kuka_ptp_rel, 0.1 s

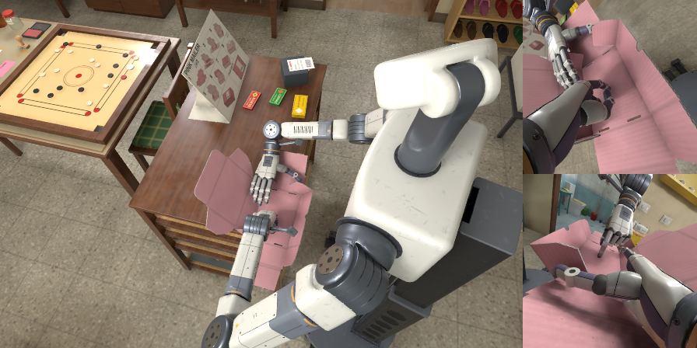R joints 23 22 -32 66 88 -86 -86, 428 -113 835, -27 28 -92, -11 94 32, 96, tips 106 14 81, 26 143 97, 4 153 102, -17 145 97, -39 123 85. L joints 36 37 -82 108 41 -52 4, 356 50 841, -7 15 -99, -35 92 16, 0, tips 33 -78 95, 29 -110 121, 5 -40 64, -10 -37 59, -22 -38 54. Torso joints 849. Base. Camera 83 432 1965, 32 -44 -84, -86 -50 -7

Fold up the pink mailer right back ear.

R: PTP_REL {A1 -0.76, A2 0.56, A3 0.00, A4 1.40, A5 -0.24, A6 0.27, A7 0.63}
L: SET_index({index_x -0.3, index_y 1.3, index_z 0.2})
